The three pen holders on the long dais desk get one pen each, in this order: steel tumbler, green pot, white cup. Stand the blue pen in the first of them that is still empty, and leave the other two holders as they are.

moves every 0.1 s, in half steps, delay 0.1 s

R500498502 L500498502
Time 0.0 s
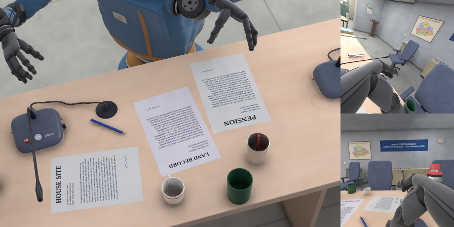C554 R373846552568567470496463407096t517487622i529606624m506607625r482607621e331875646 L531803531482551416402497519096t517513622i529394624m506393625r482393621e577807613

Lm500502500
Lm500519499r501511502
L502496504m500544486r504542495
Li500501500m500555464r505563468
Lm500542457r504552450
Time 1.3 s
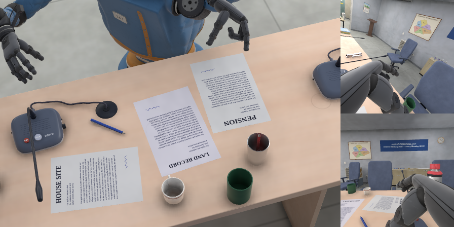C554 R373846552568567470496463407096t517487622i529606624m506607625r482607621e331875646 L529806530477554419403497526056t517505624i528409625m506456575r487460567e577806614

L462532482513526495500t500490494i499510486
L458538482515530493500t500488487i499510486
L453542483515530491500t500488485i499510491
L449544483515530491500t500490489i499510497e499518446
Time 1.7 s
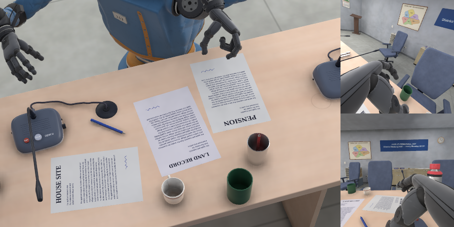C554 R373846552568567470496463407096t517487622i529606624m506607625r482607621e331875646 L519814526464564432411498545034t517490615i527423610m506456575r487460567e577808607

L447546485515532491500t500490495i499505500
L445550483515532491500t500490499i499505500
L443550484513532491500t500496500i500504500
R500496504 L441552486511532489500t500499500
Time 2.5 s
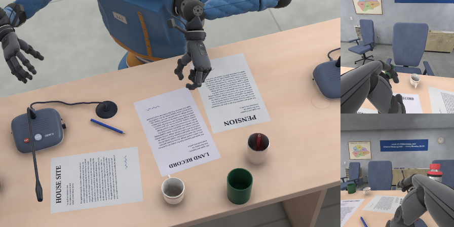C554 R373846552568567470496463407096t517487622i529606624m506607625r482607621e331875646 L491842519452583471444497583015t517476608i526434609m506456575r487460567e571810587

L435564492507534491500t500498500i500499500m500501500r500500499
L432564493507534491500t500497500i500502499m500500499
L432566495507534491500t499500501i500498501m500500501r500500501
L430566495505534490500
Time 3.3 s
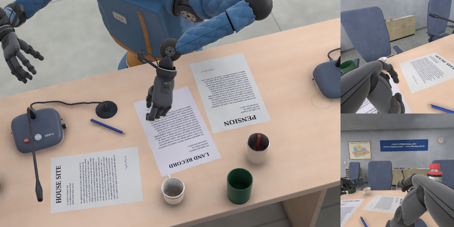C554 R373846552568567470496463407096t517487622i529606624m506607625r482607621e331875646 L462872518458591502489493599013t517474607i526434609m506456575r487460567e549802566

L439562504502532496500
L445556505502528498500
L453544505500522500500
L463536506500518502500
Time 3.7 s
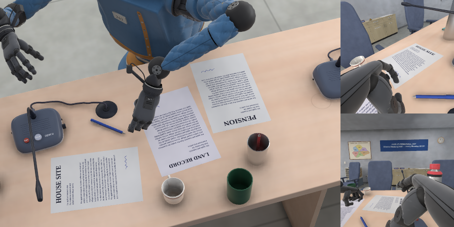C554 R373846552568567470496463407096t517487622i529606624m506607625r482607621e331875646 L449886519462592513512491599013t517474607i526434609m506456575r487460567e536805557

L478522504500512502500
L492506501
L498496502
hold
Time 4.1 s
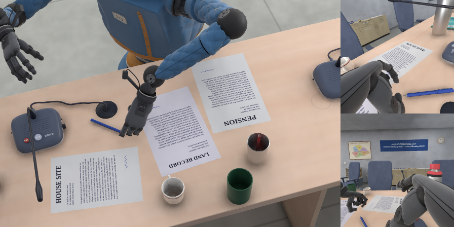C554 R373845552568567470496463407096t517487622i529606624m506607625r482607621e331875646 L445890519462591516519491598013t517474607i526434609m506456575r487460567e534806555

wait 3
L502496502
hold
L502496502
L502496502
hold
L498500504500502500500
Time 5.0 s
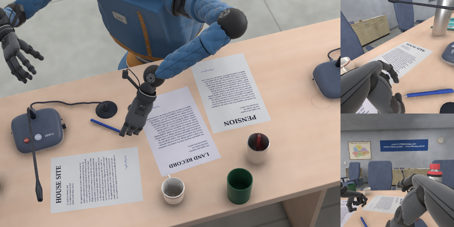C554 R373846552568567470496463407096t517487622i529606624m506607625r482607621e331875646 L445890519462591516519491598013t517474607i526434609m506456575r487460567e534806555

L485512509
L473524513
L470534515e471532471
L477536514e481546470
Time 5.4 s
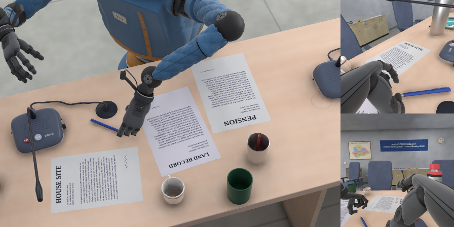C554 R373846552568567470496463407096t517487622i529606624m506607625r482607621e331875646 L440894521463591516520491598013t517474607i526434609m506456575r487460567e529810551

L487534509e486540477
L493526505t500497500i500503500
L498518504t500495500i500505500
L500512502
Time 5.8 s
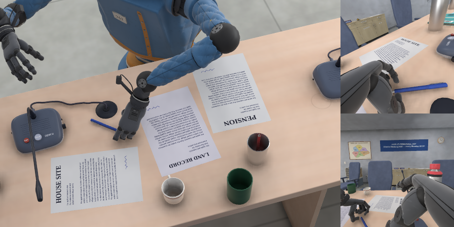C554 R373846552568567470496463407096t517487622i529606624m506607625r482607621e331875646 L438902522462591516519491598011t517473607i526435609m506456575r487460567e528816548

Li500505500
Li500505500
Lt500499500i500505500
Lt500498500i500505500
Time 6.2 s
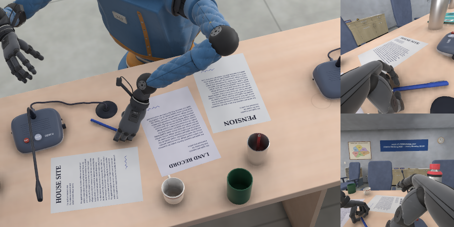C554 R373845552568567470496463407096t517487622i529606624m506607625r482607621e331875646 L438903522462591516519491598003t517469607i525442609m506456575r487460567e527816547

Lt500497500i500505500
Lt500496500i500505500
Lt500499499i500502498
Lt501495497i500504496m500500497r500500498
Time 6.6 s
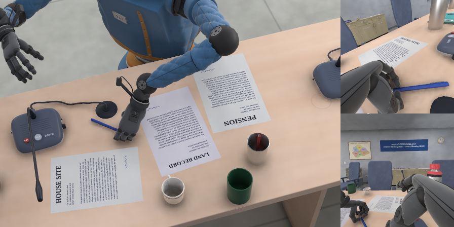C554 R373846552568567470496463407096t517487622i529606624m506607625r482607621e331875646 L438903522462591516519491598000t517468608i525445610m506456575r487460567e528816547

Lt501492496i499507494r500500497
L500498502m500500497
Lt501491497i499509496m500500497r500500497
Lm500500497r500500497
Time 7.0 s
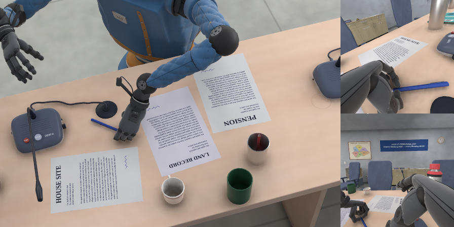C554 R373846552568567470496463407096t517487622i529606624m506607625r482607621e331875646 L438903522462591516519491598000t517467607i525445608m506456572r487460564e527816547

L502494502i499509495m500500497
L502482502m500500497r500500497
L504464498498500498500
L515440493497500494500t502491496m500500497r500499497
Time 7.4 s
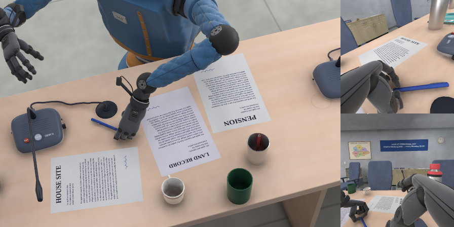C554 R373846552568567470496463407096t517487622i529606624m506607625r482607621e331875646 L438899522463592516519491598000t517467607i525445609m506456567r487460560e528814549

L527424487493500489500e517452530
L543418476489500485500m500500497r500499498e533468529
L556422465488500481500e535474530
L564426460486502477500e527470531
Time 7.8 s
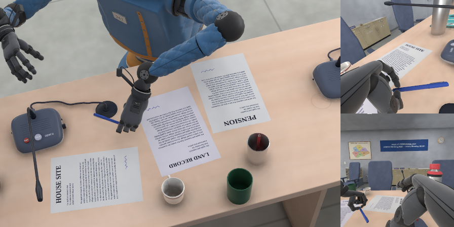C554 R373845552568567470496463407096t517487622i529606624m506607625r482607621e331875646 L447883516473596509519496598000t517467607i525445609m506456564r487459557e536805556

L568432458485502472500m500499499r500499499e521472530
L573440457485500470500e516476526
L577446453483500468500e512482521
L579450451481500466500
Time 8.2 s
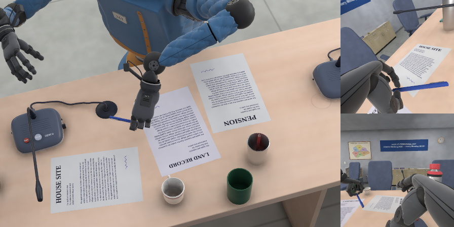C554 R373845552568567470496463407096t517487622i529606624m506607625r482607621e331875646 L464869505495600497519504598000t517467607i525445609m506455563r486458557e541800563

L579456451481500466500
L579458451483502466500
L581460452483502466500
L583464452483500466500
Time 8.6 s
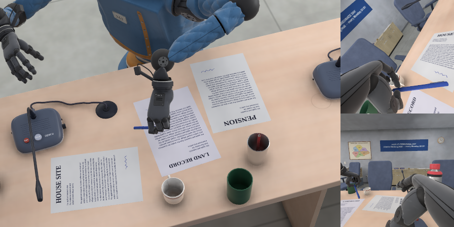C554 R373846552568567470496463407096t517487622i529606624m506607625r482607621e331875646 L483861494520597484523511597000t517467607i525445609m506455563r486458557e544797567

L583466450483500468500
L585468450483500470500
L585470450483500470500
L585472448485500472500e510510499
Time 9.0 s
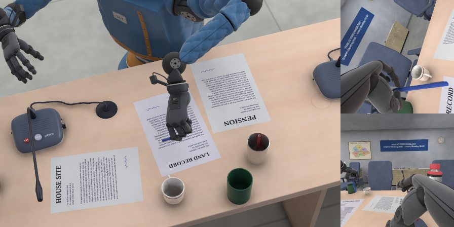C554 R373845552568567470496463407096t517487622i529606624m506607625r482607621e331875646 L503854481541587472526518595000t517467607i525445609m506455563r486458557e547797570

L583472448487502473500e510512497
L585474448487500473500e506510497
L585472450486500475500
L583474450486500477500
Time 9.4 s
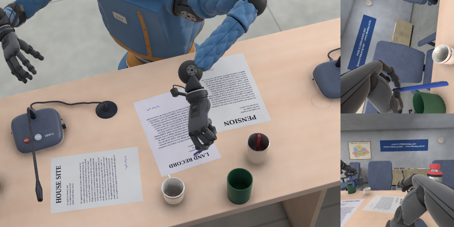C554 R373846552568567470496463407096t517487622i529606624m506607625r482607621e331875646 L520849470556575465530521593000t517467607i525445609m506455563r486458557e550799570

L579476451488500479500e495504491
L573480457490500481500e493504489
L562480462490502483500
L553484469493502487500
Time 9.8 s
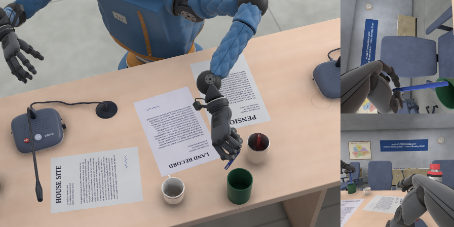C554 R373845552568567470496463407096t517487622i529606624m506607625r482607621e331875646 L537844459567562459534523591000t517467607i525445609m506455563r486458557e550801569

L540486478495500489500
L521488490
L504494500
L500496504498500500500
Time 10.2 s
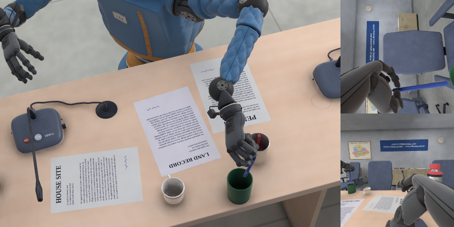C554 R373846552568567470496463407096t517487622i529606624m506607625r482607621e331875646 L545842454570557457536524590000t517467607i525445609m506455563r486458557e550802568

hold
hold
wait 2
L497496506
hold
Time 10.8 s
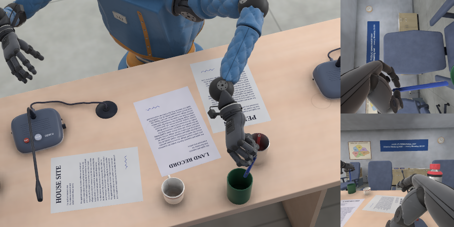C554 R373846552568567470496463407096t517487622i529606624m506607625r482607621e331875646 L545842454570557457536524590000t517467607i525445609m506455563r486458557e551802568

L498494504
hold
hold
L500500504
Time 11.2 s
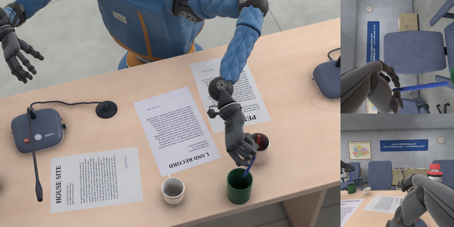C554 R373846552568567470496463407096t517487622i529606624m506607625r482607621e331875646 L544842454570557457536524590000t517467607i525445609m506455563r486458557e550802568

L495514508
L491530511502500500500
L493544509
L497552506
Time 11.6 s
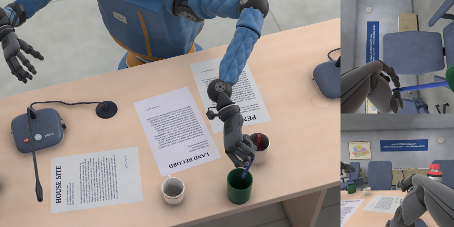C554 R373846552568567470496463407096t517487622i529606624m506607625r482607621e331875646 L543847455570557457536524590000t517467607i525445609m506455563r486458557e551803567

L500558504
L500562504
L500560504
L500554502e500534480
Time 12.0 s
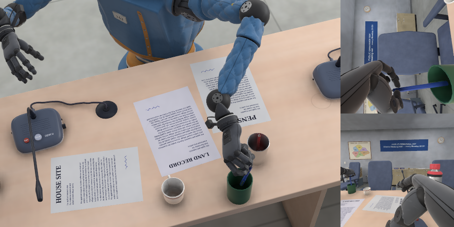C554 R373846552568567470496463407096t517487622i529606624m506607625r482607621e331875646 L543861456570557457536523590000t517467607i525445609m506455563r486458557e552809563

L500540504
L500530504
L498518504
L500512504
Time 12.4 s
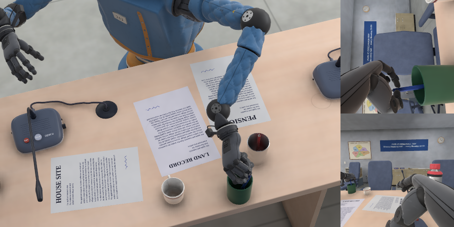C554 R373845552568567470496463407096t517487622i529606624m506607625r482607621e331875646 L543870456570557457536524590000t517467607i525445609m506455563r486458557e552814561

L500504502
hold
L500496504
hold
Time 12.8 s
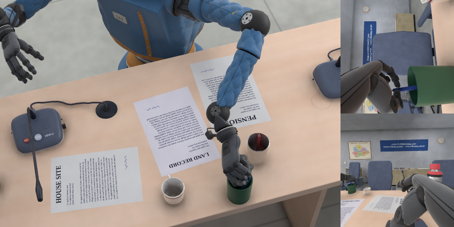C554 R373845552568567470496463407096t517487622i529606624m506607625r482607621e331875646 L543872456570557457536524590000t517467607i525445609m506455563r486458557e552814561

Lt502493497i499507496
Lt501498499i500502499
Lt500501500i500499500
Lt500502500
Lt500502500i500498500
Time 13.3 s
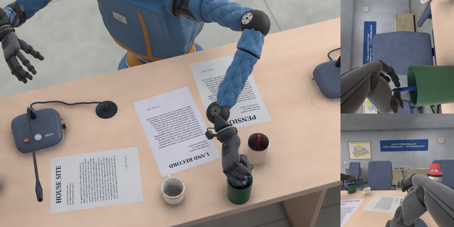C554 R373846552568567470496463407096t517487622i529606624m506607625r482607621e331875646 L543872456570557457536524590002t517468608i525445610m506455563r486458557e552814561

Lt500503500i500497500
Lt500505500i501493500m500500502r500501502
Lt500505500i501491500m500501506r500501505
Lt500502500m500500506r500501505
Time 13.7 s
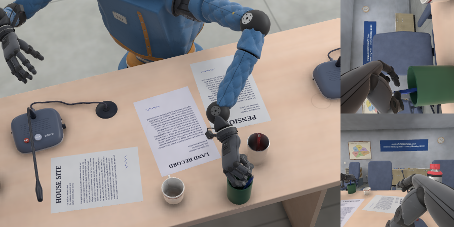C554 R373846552568567470496463407096t517487622i529606624m506607625r482607621e331875646 L543872456570557457536524590008t517472607i525440609m506455564r487458558e552814561

Lm500500506r500501506
L500492504t500502500i500497499m500500506r500501505
L491478509t500508501i501492499r500501504
L480460516t500512502i501487501
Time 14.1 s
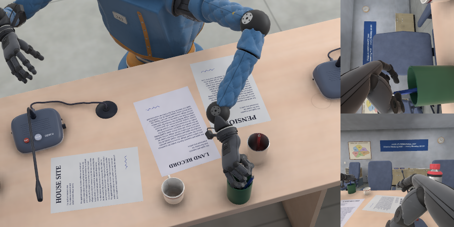C554 R373846552568567470496463407096t517487622i529606624m506607625r482607621e331875646 L543871456570557457536523590013t517474607i526433609m506456573r487460565e552813561

L472444519503500506500t500511502m500500502r500500501
L470438521509500515500r500500501
L470434521512500521500t500503500
L470432521514500521500
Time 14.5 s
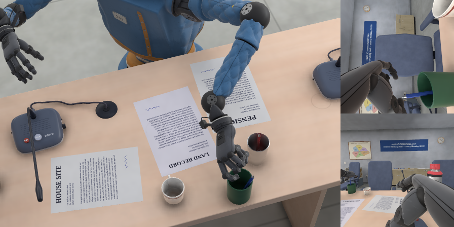C554 R373845552568567470496463407096t517487622i529606624m506607625r482607621e331875646 L536858460564566461534522592031t517486610i527421610m506456575r487460567e552805566

L470434519514500521500e491472513
L474442520512500519500
L480452516509500515500
L483462512507500511500
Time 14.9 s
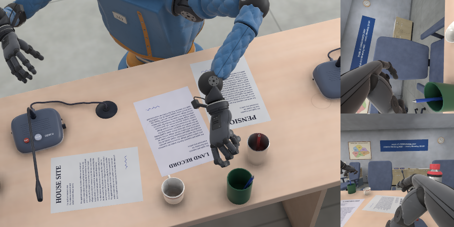C554 R373845552568567470496463407096t517487622i529606624m506607625r482607621e331875646 L530848464554577467531518593032t517487609i527421610m506456575r487460567e551800570

L489476509
hold
hold
hold
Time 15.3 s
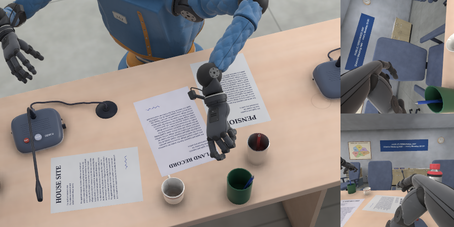C554 R373846552568567470496463407096t517487622i529606624m506607625r482607621e331875646 L528844465552580469531517594032t517487609i527421610m506456575r487460567e550799570

hold
hold
L502498502
hold
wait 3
